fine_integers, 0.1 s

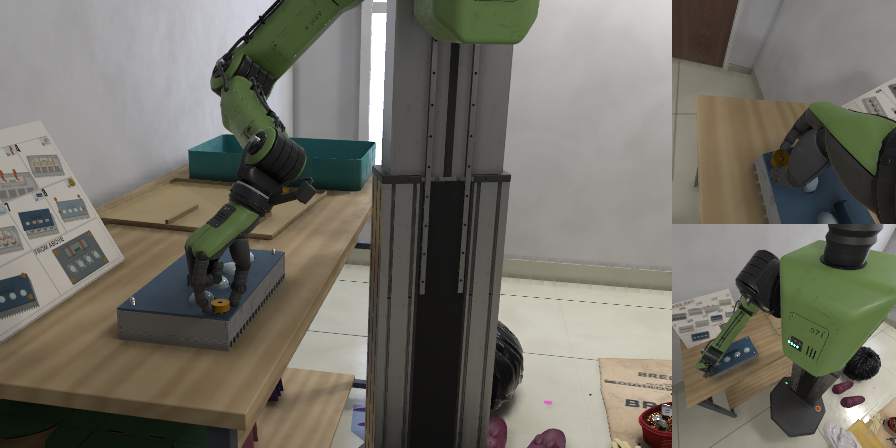R 314 -441 69, 0 0 -100, 47 -88 0, 15, tips 15 26 124, 16 67 125, 6 45 69, -10 42 62. Base. Camera 1254 -411 461, -95 14 -28, 14 99 2
31400,-44061,6936,-30478,-7586,-82,1537,1519,2575,12443,1552,6747,12538,638,4477,6912,-1000,4207,6175,0,0,0

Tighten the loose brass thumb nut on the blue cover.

31422,-44024,6922,-30503,-7576,-81,1745,761,2520,12443,2255,6843,12540,635,4473,6829,-999,4206,6185,1,0,5
